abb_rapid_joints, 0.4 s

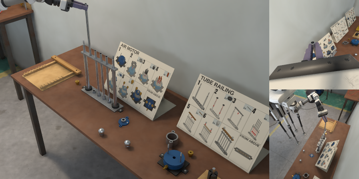R joints -58 107 66 109 93 39 -28, 817 -137 532, 72 -61 -33, -65 -76 0, 11. Torso joints 665. Base. Camera -95 -1387 1117, 58 57 -58, 70 -71 0
MoveAbsJ [-58.1,106.6,66.4,109.2,92.6,39.2,-27.7], vmax, fine, tool0;
g_MoveTo 11.1;
Set_torso [665.3];
Set_base [0.0,0.0,0.0];

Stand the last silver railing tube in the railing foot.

MoveAbsJ [-59.2,103.9,71.2,114.0,102.5,36.3,-34.9], vmax, fine, tool0;
g_MoveTo 0.1;
Set_base [0.0,0.1,0.0];
